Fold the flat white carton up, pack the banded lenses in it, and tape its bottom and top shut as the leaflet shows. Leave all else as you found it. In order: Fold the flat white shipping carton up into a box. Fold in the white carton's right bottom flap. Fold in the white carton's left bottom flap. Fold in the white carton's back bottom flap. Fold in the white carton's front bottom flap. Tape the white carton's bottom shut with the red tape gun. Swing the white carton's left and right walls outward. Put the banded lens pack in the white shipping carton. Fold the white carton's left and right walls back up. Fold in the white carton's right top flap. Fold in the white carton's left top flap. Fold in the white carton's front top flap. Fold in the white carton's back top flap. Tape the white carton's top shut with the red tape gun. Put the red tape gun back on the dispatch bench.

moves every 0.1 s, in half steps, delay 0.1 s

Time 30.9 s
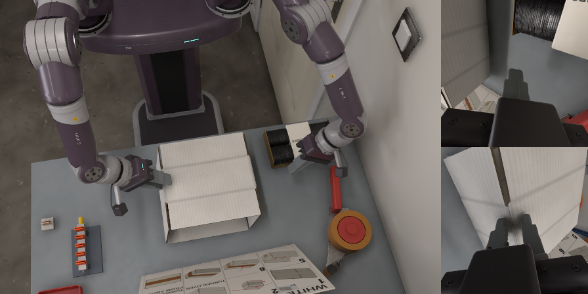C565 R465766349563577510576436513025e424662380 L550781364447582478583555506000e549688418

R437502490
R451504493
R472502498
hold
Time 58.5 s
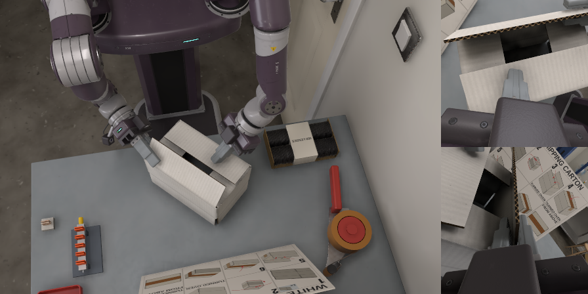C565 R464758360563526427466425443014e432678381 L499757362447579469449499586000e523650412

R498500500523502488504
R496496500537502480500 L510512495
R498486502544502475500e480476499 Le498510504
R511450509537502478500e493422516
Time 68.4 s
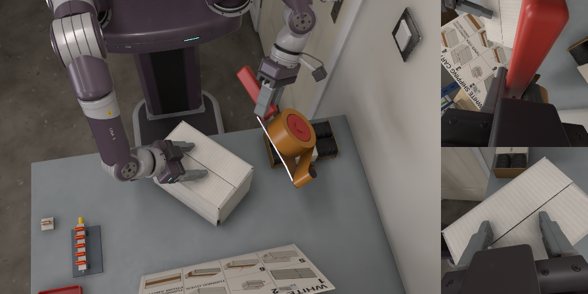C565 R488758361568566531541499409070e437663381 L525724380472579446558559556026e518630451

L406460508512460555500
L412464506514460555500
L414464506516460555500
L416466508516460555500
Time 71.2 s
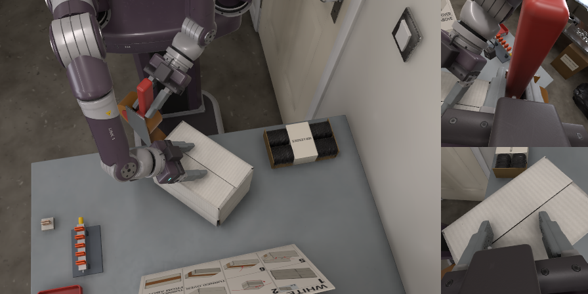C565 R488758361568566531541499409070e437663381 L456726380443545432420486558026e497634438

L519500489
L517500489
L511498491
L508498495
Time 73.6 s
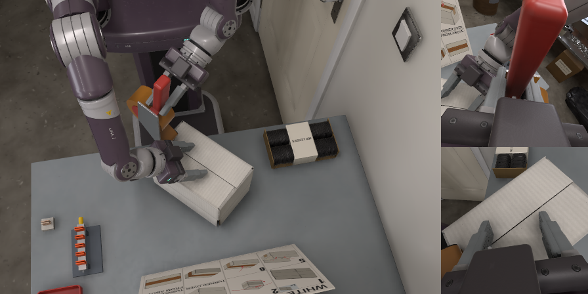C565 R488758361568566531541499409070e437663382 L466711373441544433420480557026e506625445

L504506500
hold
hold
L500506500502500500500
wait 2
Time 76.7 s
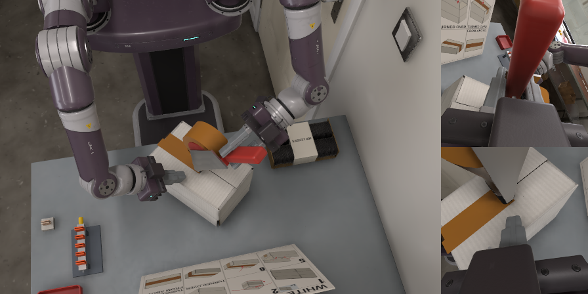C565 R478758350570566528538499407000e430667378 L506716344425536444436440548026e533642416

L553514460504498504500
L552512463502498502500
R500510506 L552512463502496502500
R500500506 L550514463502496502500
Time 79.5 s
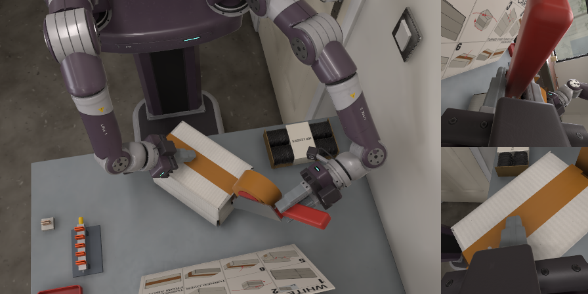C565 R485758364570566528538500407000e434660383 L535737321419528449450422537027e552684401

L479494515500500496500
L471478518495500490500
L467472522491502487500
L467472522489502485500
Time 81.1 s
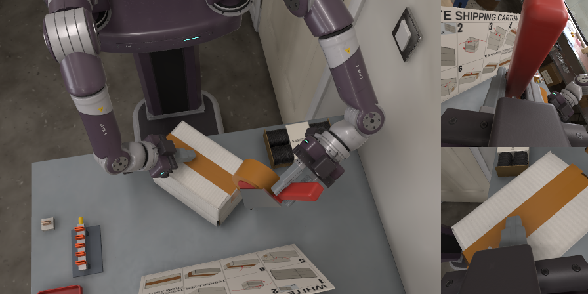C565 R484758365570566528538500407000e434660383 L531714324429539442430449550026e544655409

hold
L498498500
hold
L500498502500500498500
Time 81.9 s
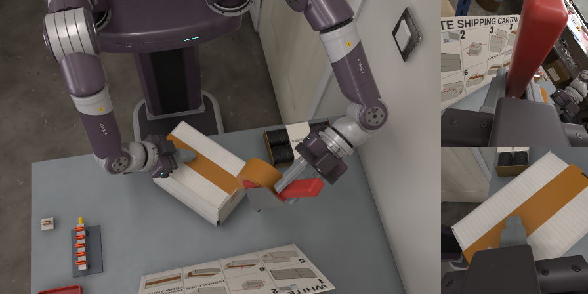C565 R484758365570566528538500407000e434660382 L533713324431542441428459556026e544654410

L533550512471520450500
R500512502 L535550514472522448500
R498500502 L535550516474526448500
R496484500 L535548514474528448500
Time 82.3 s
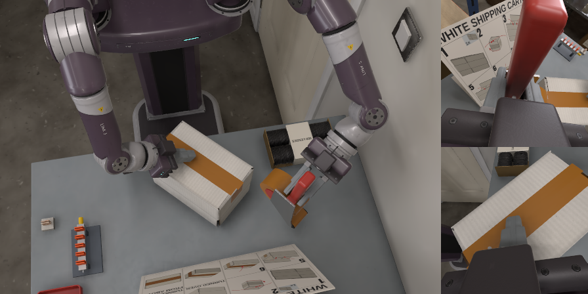C565 R484758365570566528538500407000e434660383 L541724326440553440429499570026e545655410

R496470498 L535548514476528447500
R494466498 L535548518478530445500
R494478500 L535548520480532445500
R496490500 L535550518480534445500
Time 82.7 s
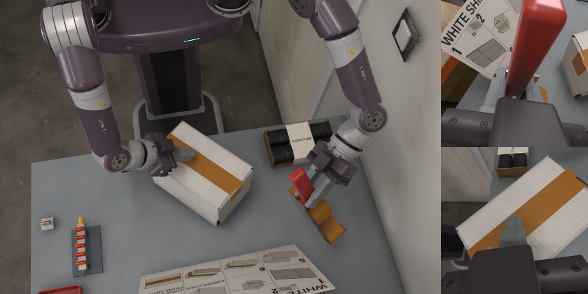C565 R484754364569567528538500407000e434656384 L549735328451564441452537580026e547658410

L535550514484534447500
L535550514486536445500
L535550516488536445500
L535548518488538447500
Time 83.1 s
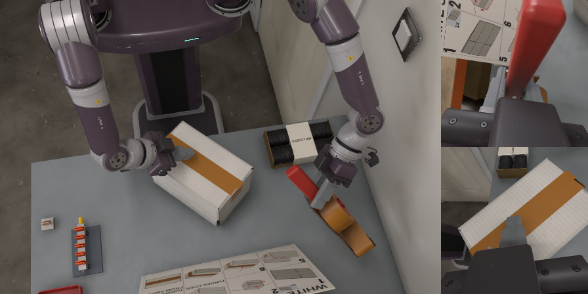C565 R484753364569567528538500407000e434656385 L556746330463573443493559580026e548661410

R498498504 L537548518490540447500
L537548516492540446500
L537550516496542446500
L537548516499542448500
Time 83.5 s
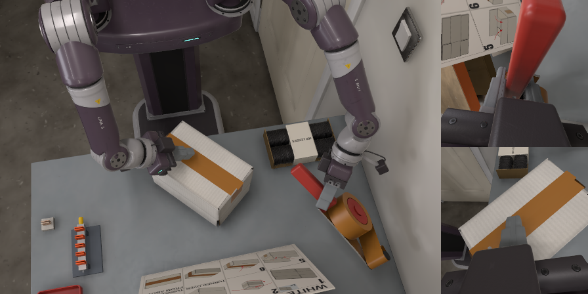C565 R484753364569567528538500407000e434656385 L565758333476580445538560571026e549666409

L537548516501544448500
L537548516501544448500
L537548516503544448500
L537548516505544450500
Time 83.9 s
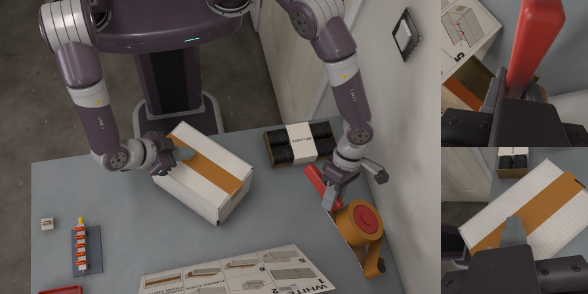C565 R484753364569567528538500407000e434656385 L573769336490586450577539551026e550672408

L535550516507544451500
L533558514507542455500
L521570511504528470500
L508578505501512484500
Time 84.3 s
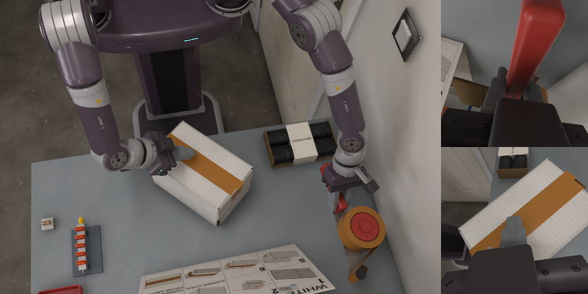C565 R484753364569567528538500407000e434656385 L580781339504590456597508523026e551680406

L502568502
L500546500
L498526500
L498516500
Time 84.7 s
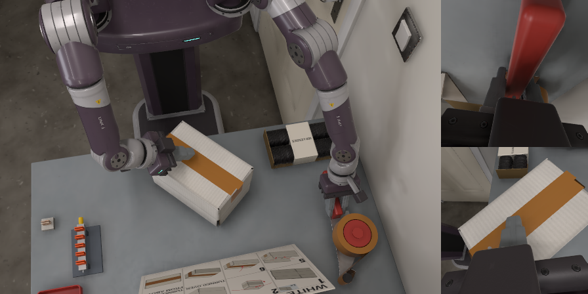C565 R484753364569567528538500407000e434656385 L582796340507590457598501518026e552693405

L498506500
L498500502
hold
hold
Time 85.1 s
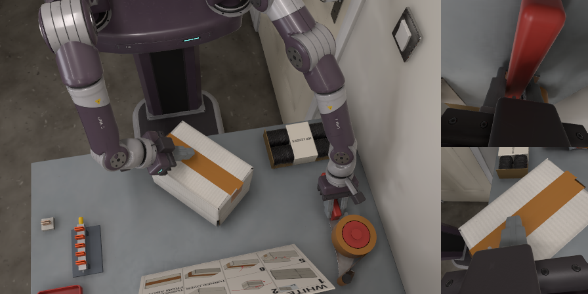C565 R484753364569567528538500407000e434656385 L582798339508590456598500518026e552695405

hold
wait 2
R496498502
hold
hold
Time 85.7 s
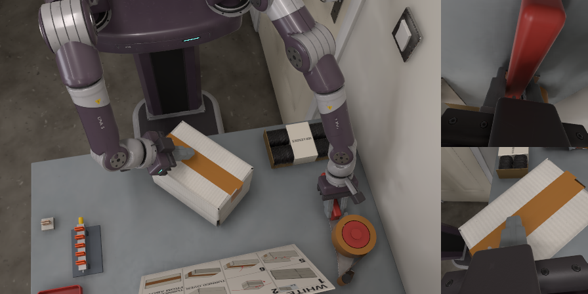C565 R484753364569567528538500407000e434656385 L582798339508590456598500518026e552695405

hold
R483498515498500498500 L498500502498500498534
R464498532496500496500 L498498502
R445498550489500491500 L497480508
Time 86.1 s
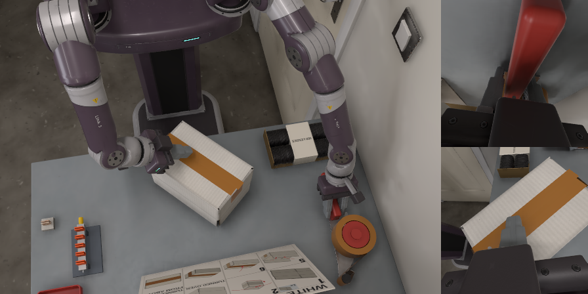C565 R482753366569567527538499407000e433655385 L582799340508589456598500518047e551695405

R434498561481498485500 L495454516
R428496565467498480500 L492428527500502500500
R428498563453500479500 L486412529500508504484
R439508550443500486500 L473402518499524512500
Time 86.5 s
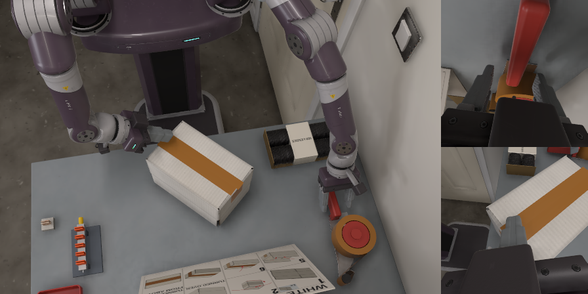C565 R468752377576562516537478410000e423650389 L581788343508589455599500517060e551687407

R454522535437502494500 L458402505497540522479
R471540518438500506500 L439420494496550526500
R480554505439500518500 L421442489496554528485
R486560499444498528500 L401468485496556528500
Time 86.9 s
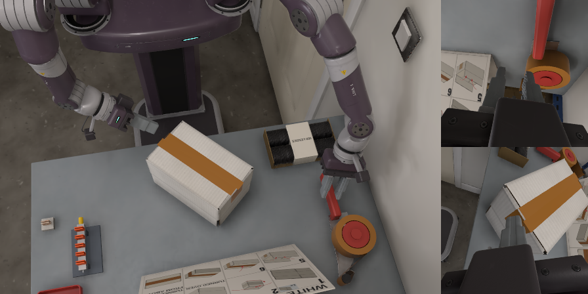C565 R460758384577562489536442428000e414652393 L571770343482587454598514489014e551674412

R488562499452498531500 L387486485494556530487
R494554496469500522500 L383494486494554530500
R502544496487500511500 L383494486494554528500
R504524496 L385494486494554528500
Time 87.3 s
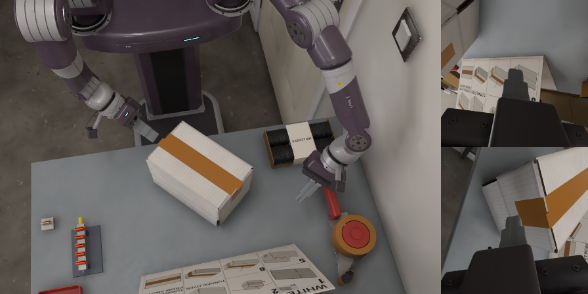C565 R458770383567569471548431446000e419661394 L549767340450579464582531453000e549678408

Re512510467 L383494486494552528500
Re508502471 L391500491496548526500
Re503504480 L404510496495542522500
L434524502497528516500
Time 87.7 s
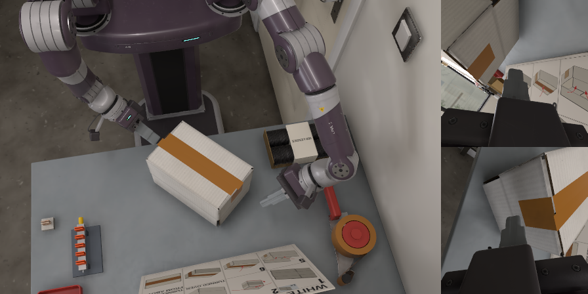C565 R459773383566569471549431447000e421664391 L526767337427567484554542427000e544690400

L464532506
R500500502 L486522507498504504500
hold
hold
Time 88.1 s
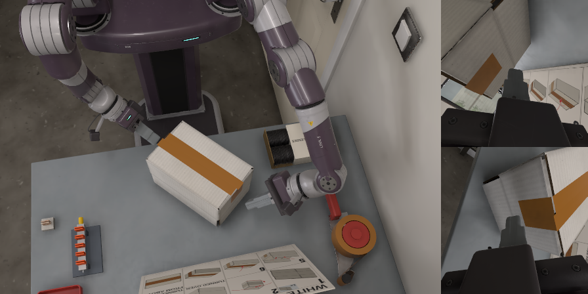C565 R459773383566569471549431447000e421664390 L520772338422562491544544422000e542700397

hold
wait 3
L498498504
hold
hold
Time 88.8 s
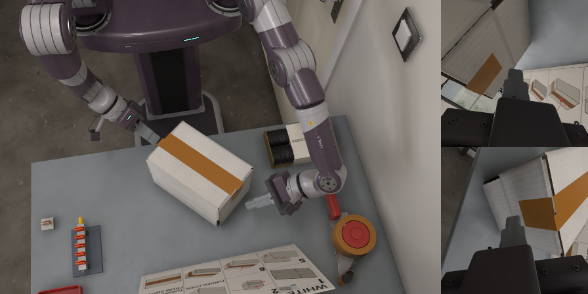C565 R459773383566569471549431447000e421664390 L520772338422562490544543422000e542700397

hold
R508498495 L485498513
R517498489 L474498524502498500500
R519498489 L472496524
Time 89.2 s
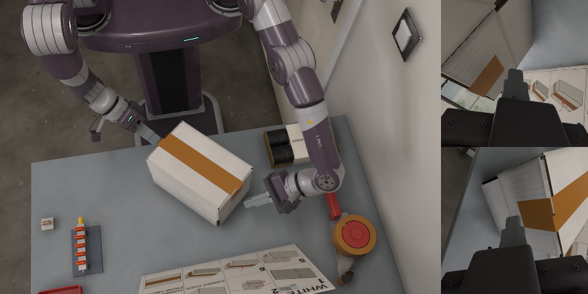C565 R460773382566569471549431446000e422664390 L518773339422562490544544422000e541698397

R516498493 L475496520500500498500
R514498493 L479498517
R509498491498498502500 L483498515500500500500
R499498486488492507500 L491498515498494504500
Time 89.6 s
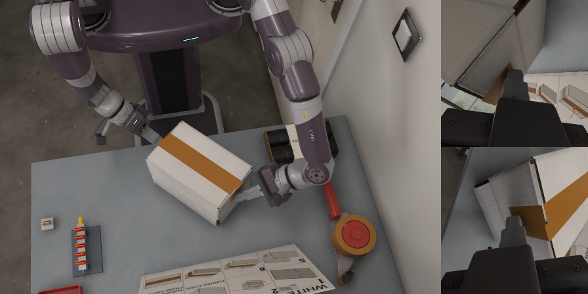C565 R463773380566569471549431446000e426664390 L513772343423563490546543422000e539692398

R488498477475482512500 L495498520497486508500
R480498469465474516500 L496500526493480513500
R476498464457470519500 L492500531491478515500
R475498458451468517500 L488500533489476515500
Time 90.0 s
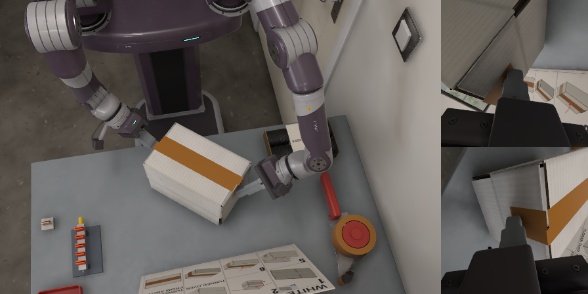C565 R460773376563571468562429466000e424663391 L514772346422558478552542426000e540688401

R475498454445464516500 L486500537489474515500
R477498451441460514500 L485502539487472515500
R479496449439460512500 L481504539485472515500
R483496451440462508500 L477504540483474513500
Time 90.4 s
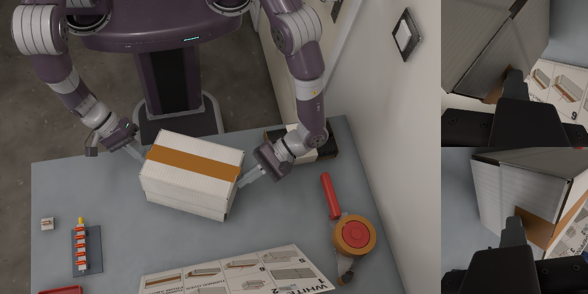C565 R454773367565564460573433511000e417666390 L514771352424548456563540434000e542684407

R487496453440460502500 L475504540483474511500
R491496456444462498500 L472506538484476507500
R493498462450466495500 L470506534486478505500
R498498468456470495500 L470508530488482505500
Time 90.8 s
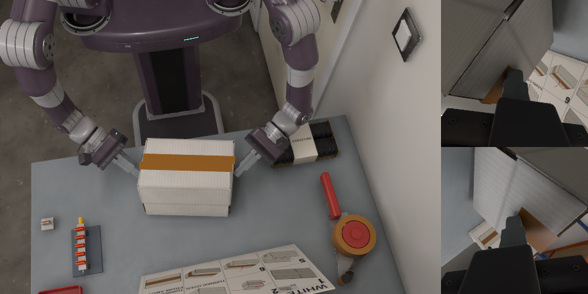C565 R450772357575549456566447553000e408674388 L512771359432537436573537443000e542684414

R500496474464474494500 L474506524490486503500
R505492486478484495500 L479500515
R506486496 L482496507500498502500
R508484501504498500500 L488490501508502503500
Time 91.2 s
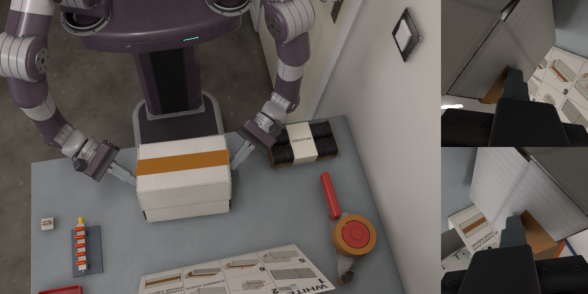C565 R448772352583538459556458572000e403681386 L509771363438532428578534448000e540685417

R510484501512498501500 L490488499514502503500
R512484497516498503500 L491484493520502505500
R512486495520498503500 L491484491524502506500
R514486493526498504500 L493484486528502506500
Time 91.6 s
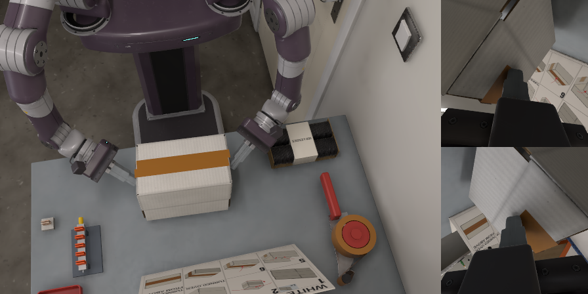C565 R448768351582543462557453567000e403676387 L509768362438538431578541453000e539680416

R514486493528496504500 L493486486533502508500
R512488493530496504500 L493488486535504508500
R512490493532498506500 L493490486537502508500
R513494491534498506500 L493494484537502508500
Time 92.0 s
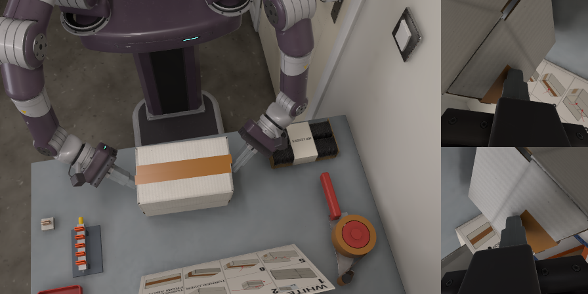C565 R449766348580553472558442556000e405670386 L510766359436550442576554463000e537672414

R513498491536496506500 L493496484539502509500
R513502491536496506500 L493502484539502509500
R511506489538498505500 L495506482541500509500
R511512489538498505500 L493510482541500509500
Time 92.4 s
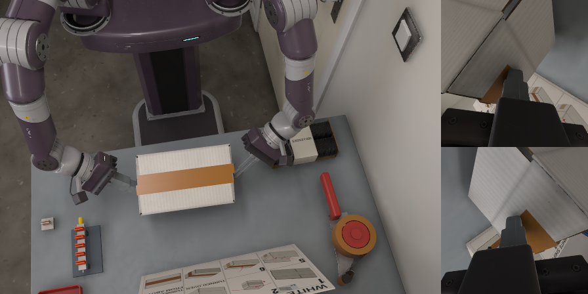C565 R450766345577562487561432540000e408667383 L510766356433561457572566480000e537669410

R511516491538498505500 L495514484541500509500
R511520491536498506500 L493518486539500509500
R511522491536498506500 L493522484539500507500
R511526491534498506500 L493524484537500508500
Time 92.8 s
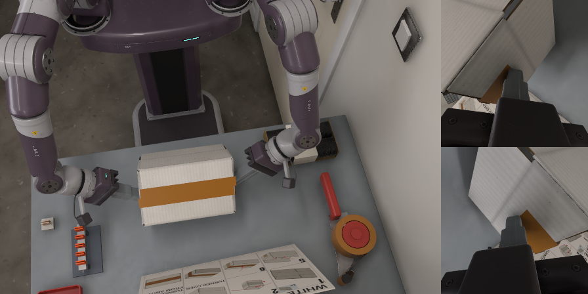C565 R450769341575567504564426521000e410672378 L511769353430567475569573500000e537672404

R511528491534498506500 L493530486537500510500
R511530491532500506500 L493534488535500508500
R512530493530500506500 L493538490534500506500
R510530493526500504500 L493536490530500506500
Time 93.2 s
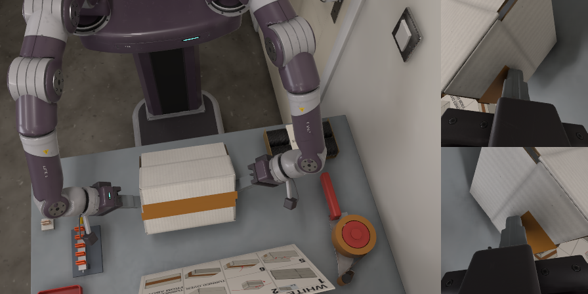C565 R451775339571567521568427503000e412683373 L511774350426567493565574519000e538682398

R510528495524498502500 L491534491526498506500
R510526497520500501500 L491530493522498505500
R508522499516500501500 L492526495516498503500
R508518501 L492522499508498501500
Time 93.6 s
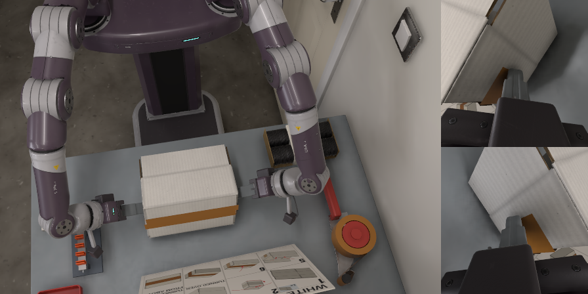C565 R451780337569565532570429491000e413696371 L512780347424564506562571533000e538696394

R508516503 L492520501
R508516505500500498500 L492518503500500500500
R506516506 L490518503
R506510506 L490512501
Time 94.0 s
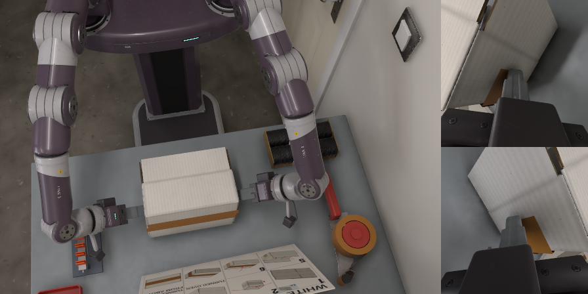C565 R452784336569564534571430489000e413703371 L512783347424564508562570535000e538703394

hold
hold
hold
R498500504 L505508508
R488500503 L519506511502498500514
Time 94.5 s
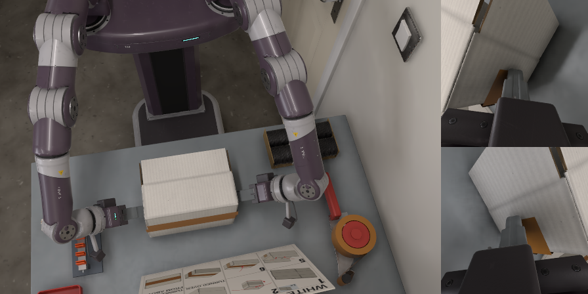C565 R451785336569564534570430489000e413704371 L512784347423564507562571535000e538704394

R475498512502500500500 L531498516508486495507
R466494528504500500500 L540490523515474489500
R466494558506500500500 L538488534525460484508
R467498582510500499500 L539488540531448482515
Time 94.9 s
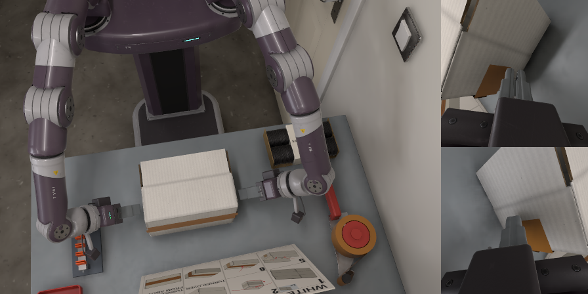C565 R447785339569563535570430488000e411703371 L517784350425566504560566544004e541700396

R468502598514502499500 L539488544533442482500
R469502602514500501500 L541488543533442484507
R471502600514500501500 L541488541533440486500
R472502592512500499500 L539488542529438486507
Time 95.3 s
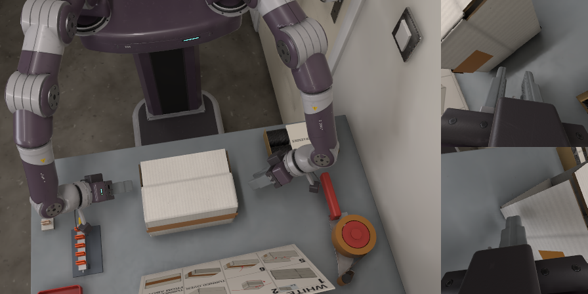C565 R441786357570560539570431482000e405693373 L526782358434575491542545579026e545684401

R477502576510500499500 L539488542527436488500
R483500553508498501500 L539488542525436490508
R492500529 L541488539524434494500
L541488539520434495507
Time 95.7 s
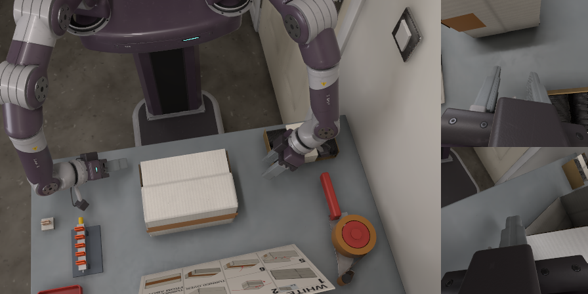C565 R436786372570557542570432477000e401689375 L534780366448583480503525597041e548672407

L541488539518432497500
R500498502 L541488541516432499504
L541488541514432501500
L541488541510432501500
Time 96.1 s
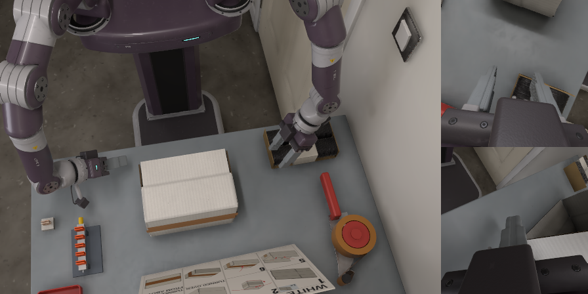C565 R436786374570557543570433476000e401689375 L543778374462587469457513589052e550663415

L541486541508430503500
L541486541504430506500
L541486541502430506500
L539488542501432508500
